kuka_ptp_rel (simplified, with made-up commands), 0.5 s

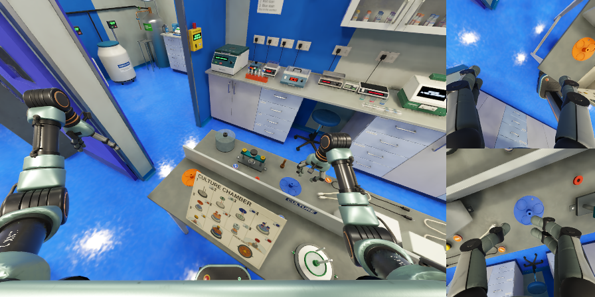R joints 21 28 89 28 -110 -45, 506 -400 192, 1 0 -100, 71 70 1, 34, tips 0 -26 145, 12 25 146, -12 25 147. L joints 43 40 72 32 -113 77, 560 534 337, 9 3 -100, 0 -100 -3, 126, tips 0 75 145, 12 -74 147, -12 -74 147. Torso joints 928. Base. Head 0 48. Camera 130 1 808, 67 0 -74, 0 -100 0

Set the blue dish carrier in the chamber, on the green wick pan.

R: PTP_REL {A1 1.69, A2 -3.44, A3 -8.47, A4 -4.50, A5 6.11, A6 -3.68}
L: PTP_REL {A1 -0.32, A2 0.34, A3 0.42, A4 0.51, A5 -0.04, A6 0.21}
SET_base({forward 0.4, left -0.1, turn_left 0.00})
